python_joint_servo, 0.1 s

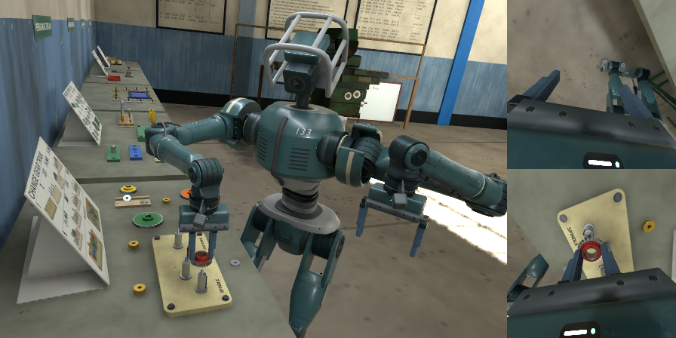R joints 87 11 -86 81 -93 92 22, 477 10 108, 0 1 -100, 75 -66 0, 33. L joints 146 95 -121 132 -76 112 -139, 272 372 208, -1 0 -100, 0 -100 0, 110. Torso joints 403. Base. Camera 1049 494 607, -79 -50 -34, -56 82 10
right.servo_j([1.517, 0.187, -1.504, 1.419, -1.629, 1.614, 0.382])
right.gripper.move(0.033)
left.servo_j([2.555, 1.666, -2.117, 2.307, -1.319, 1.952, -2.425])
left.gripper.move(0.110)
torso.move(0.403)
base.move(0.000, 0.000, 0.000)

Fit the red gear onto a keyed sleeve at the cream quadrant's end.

right.servo_j([1.517, 0.170, -1.505, 1.392, -1.630, 1.612, 0.380])
right.gripper.move(0.022)
